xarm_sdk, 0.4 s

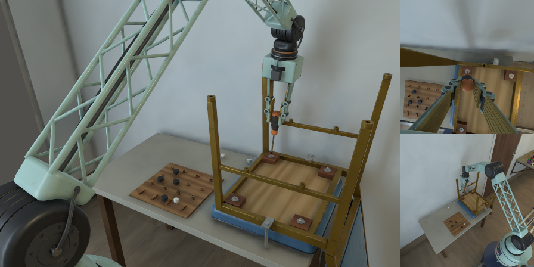R 605 -728 288, 10 3 -99, -75 -65 -9, 32. Base. Camera -447 -189 803, 87 -20 -44, -25 -97 -6
arm.set_servo_cartesian([605.3, -728.2, 288.4, -174.7, -2.3, -49.4])
arm.set_gripper_position(154)
base.move(0.0, 0.0, 0.0)

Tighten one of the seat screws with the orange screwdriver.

arm.set_servo_cartesian([603.5, -731.4, 288.0, -178.2, -5.2, -11.8])
arm.set_gripper_position(0)
base.move(0.2, 0.0, 0.0)
